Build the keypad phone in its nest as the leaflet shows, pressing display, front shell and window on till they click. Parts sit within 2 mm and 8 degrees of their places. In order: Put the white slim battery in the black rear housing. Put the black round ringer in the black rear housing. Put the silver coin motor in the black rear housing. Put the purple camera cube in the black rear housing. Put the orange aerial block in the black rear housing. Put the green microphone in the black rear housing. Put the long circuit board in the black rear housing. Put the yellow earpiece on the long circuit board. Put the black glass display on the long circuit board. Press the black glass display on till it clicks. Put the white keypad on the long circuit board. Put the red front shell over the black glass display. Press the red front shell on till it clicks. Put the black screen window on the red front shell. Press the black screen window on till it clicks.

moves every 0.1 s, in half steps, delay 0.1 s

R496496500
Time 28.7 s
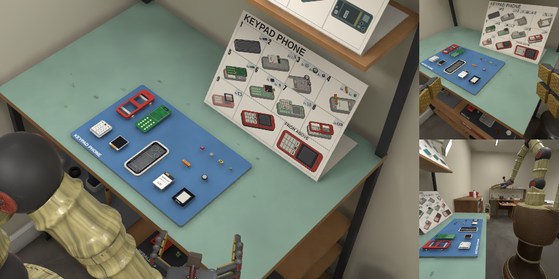C550 R502796439513534593599500486132e438686395

R496498500
R495500502498498499500
R493506508496494499500
R488512514494492500500
R484518519492488499500
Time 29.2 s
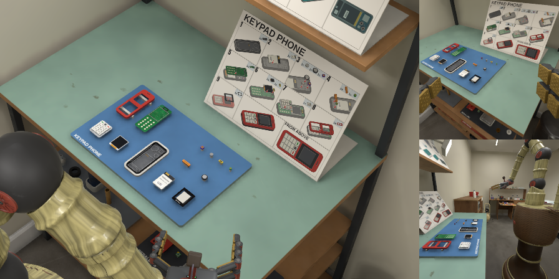C550 R502796440512535593599500487132e438686395

R478522521488486497500
R475526524484482496500
R472532527483478495500
R469536529481474494500
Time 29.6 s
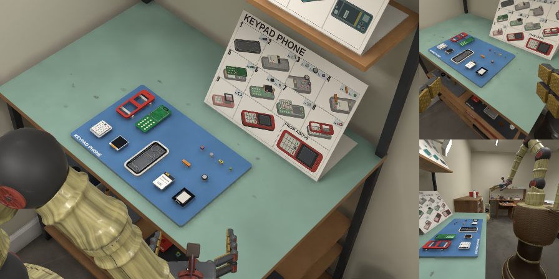C550 R499801444503542591600498498132e439686397

R468540530479472494500
R467542528476470490500e500506526
R465546527475466488500
R465548527474464485500
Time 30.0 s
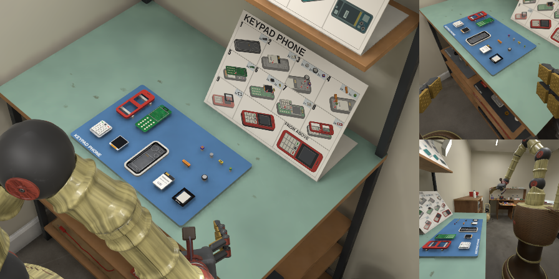C550 R494809450490553584599495515132e441687402

R467548528474462483500
R471548525473460481500
R475546524475458477500
R481544525476456475500
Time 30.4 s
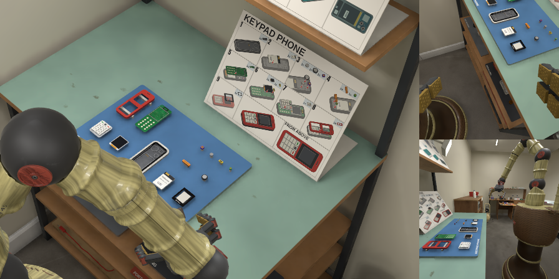C550 R487820456476569568590490542132e442688408

R485544526476454473500
R490540530480454470500
R497534535481452467500
R500528539484452465500
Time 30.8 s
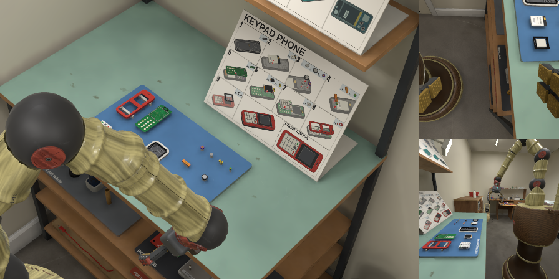C550 R484831463471585543566485573132e442688416

R503524546486450464500
R504520553490450466500
R508514561493450465500
R507508568495452464500
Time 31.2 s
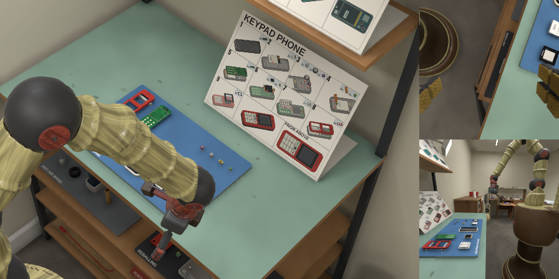C550 R484836471480594526536482591132e440689425

R502504574500452463500
R498498581501452466500
R494494584505454467500
R489490586506456470500
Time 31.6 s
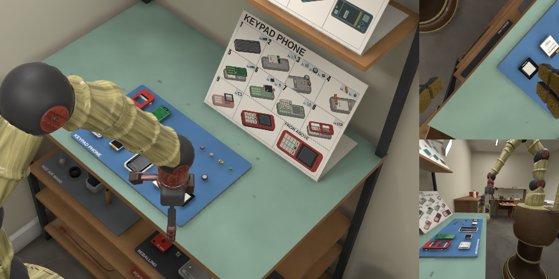C550 R485839489498598518493482598132e436689432

R483488586507458473500
R476486585508460475500
R472486581512462477500
R469484576511464478500
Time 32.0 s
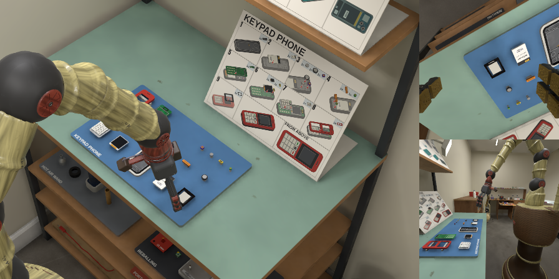C550 R482837507512597522460484590132e432690438

R468482569509468482500
R468482563510472487500
R468486554509476489500
R471488546508480490500
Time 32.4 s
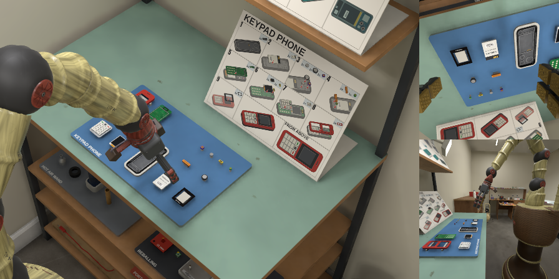C550 R475834523519593532438486577132e427690442

R472488536507484492500
R479488526505486493500
R485492516504490495500
R493494508
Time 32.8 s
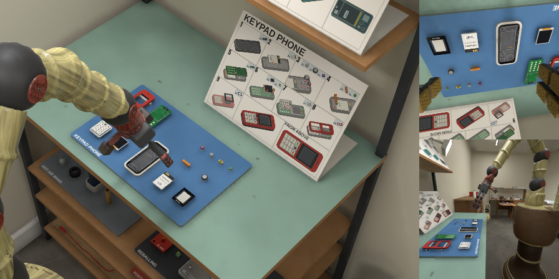C550 R470832531520590538428488568132e425690443

R497496501
hold
hold
hold
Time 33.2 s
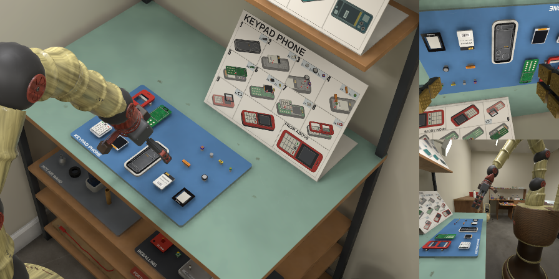C550 R469832533520590539426488566132e425691443

hold
R500494496
R500492494
hold
R500496496
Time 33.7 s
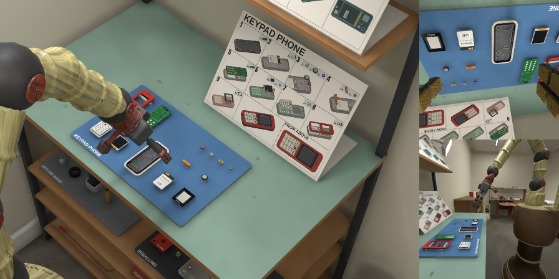C550 R469831532520590539426488566132e424690443

hold
hold
R503504497495500502460
R507512494489500506460
R513526494484500509460
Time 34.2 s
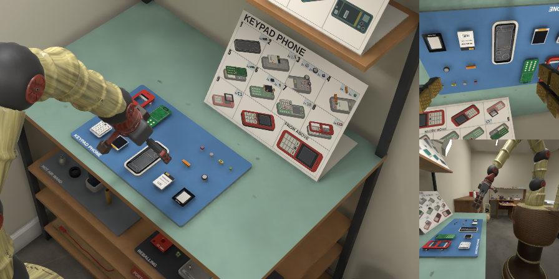C550 R469832532520590538426488567132e425690443

R515536495484500509500
R519544495484500509500
R520548493485500509460
R520550493485500509460
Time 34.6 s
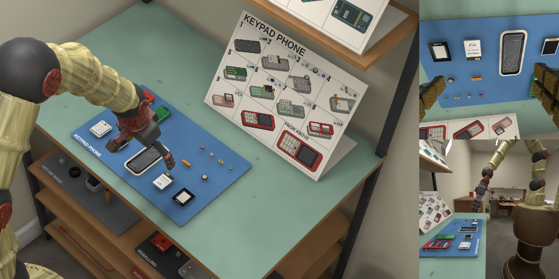C550 R472838532515595529427491568123e430694451

R520550493484502507460
R519550495484500507460
R517552494484500507460
R516546493485500509460
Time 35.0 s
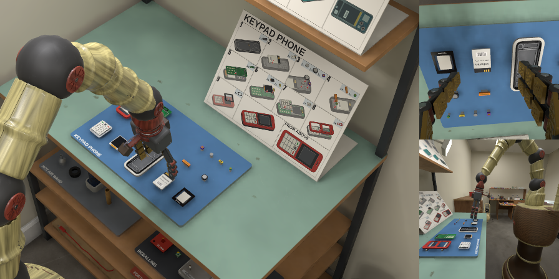C550 R476849531509598517428494569087e437702461

R511538494485500509468
R507526494484500507500
R500516496484500507500
R499504497
